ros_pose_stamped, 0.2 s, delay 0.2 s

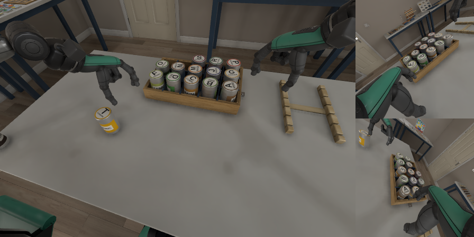R 534 -98 975, 2 0 -100, 60 80 2, 71, tips 15 4 125, 24 90 126, 7 90 126, -10 40 66, -21 39 60. L 433 291 934, -4 -22 -98, -97 24 -2, 75, tips 14 -2 124, 24 -92 126, 6 -91 125, -10 -40 66, -22 -39 59. Base. Head 17 43. Camera 152 25 1244, 57 21 -79, 29 -96 -5
right_pose: {position: {x: 0.5342, y: -0.0980, z: 0.9755}, orientation: {x: 0.319, y: 0.948, z: 0.005, w: 0.010}}
right_gripper: {position: 0.0705}
right_thumb: {thumb_x: 0.0152, thumb_y: 0.0042, thumb_z: 0.1246}
right_index: {index_x: 0.0239, index_y: 0.0897, index_z: 0.1258}
right_middle: {middle_x: 0.0068, middle_y: 0.0898, middle_z: 0.1260}
right_ring: {ring_x: -0.0100, ring_y: 0.0400, ring_z: 0.0658}
right_little: {little_x: -0.0213, little_y: 0.0391, little_z: 0.0598}
left_pose: {position: {x: 0.4331, y: 0.2913, z: 0.9343}, orientation: {x: 0.612, y: -0.783, z: 0.074, w: 0.082}}
left_gripper: {position: 0.0746}
left_thumb: {thumb_x: 0.0144, thumb_y: -0.0017, thumb_z: 0.1244}
left_index: {index_x: 0.0241, index_y: -0.0917, index_z: 0.1256}
left_middle: {middle_x: 0.0064, middle_y: -0.0910, middle_z: 0.1254}
left_ring: {ring_x: -0.0098, ring_y: -0.0399, ring_z: 0.0661}
left_little: {little_x: -0.0215, little_y: -0.0386, little_z: 0.0594}
base: {forward: 0.0000, left: 0.0000, turn_left: 0.000}
head: {pan: 0.298, tilt: 0.751}

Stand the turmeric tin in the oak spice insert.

right_pose: {position: {x: 0.5345, y: -0.0982, z: 0.9753}, orientation: {x: 0.319, y: 0.948, z: 0.005, w: 0.011}}
right_gripper: {position: 0.0712}
right_thumb: {thumb_x: 0.0153, thumb_y: 0.0043, thumb_z: 0.1246}
right_index: {index_x: 0.0238, index_y: 0.0890, index_z: 0.1257}
right_middle: {middle_x: 0.0068, middle_y: 0.0891, middle_z: 0.1260}
right_ring: {ring_x: -0.0101, ring_y: 0.0400, ring_z: 0.0654}
right_little: {little_x: -0.0217, little_y: 0.0397, little_z: 0.0591}
left_pose: {position: {x: 0.3705, y: 0.3339, z: 0.9322}, orientation: {x: 0.507, y: -0.850, z: 0.077, w: 0.118}}
left_gripper: {position: 0.0749}
left_thumb: {thumb_x: 0.0145, thumb_y: -0.0009, thumb_z: 0.1243}
left_index: {index_x: 0.0241, index_y: -0.0919, index_z: 0.1256}
left_middle: {middle_x: 0.0063, middle_y: -0.0912, middle_z: 0.1254}
left_ring: {ring_x: -0.0098, ring_y: -0.0400, ring_z: 0.0657}
left_little: {little_x: -0.0213, little_y: -0.0386, little_z: 0.0595}
head: {pan: 0.296, tilt: 0.748}
